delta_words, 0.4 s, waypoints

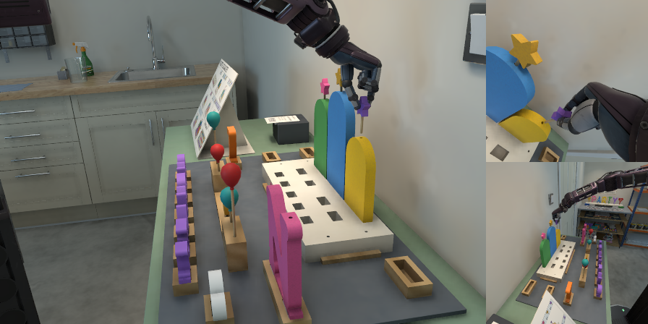R 216 187 772, 7 98 -16, 99 -5 14, 1, tips 13 30 104, 14 49 105, 5 38 53, -9 35 47, -18 35 43. Base. Camera 463, -2 36 93, 100 6 0

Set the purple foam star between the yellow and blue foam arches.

R left 1 down 9 away 1 tipaway 0 close 1t502512496i502489496m500499500r500500500l500500500
